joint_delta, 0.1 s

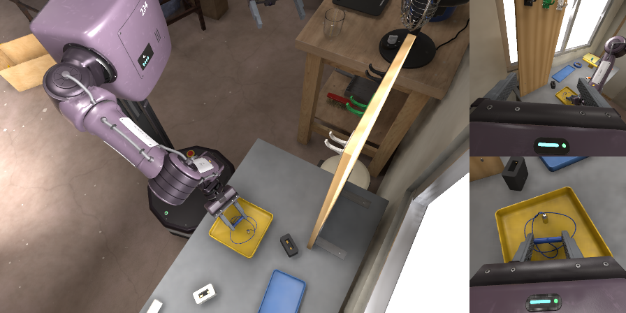R joints 71 22 -146 94 -43 -66 21, 412 -267 29, 62 -37 -69, -50 -86 1, 49. L joints -3 53 27 131 -62 17 -105, 450 174 511, 50 -83 -26, -84 -53 9, 110. Torso joints 871. Camera 615 -545 1117, -23 42 -88, 95 30 -11

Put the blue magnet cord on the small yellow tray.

R490497497486524503483491
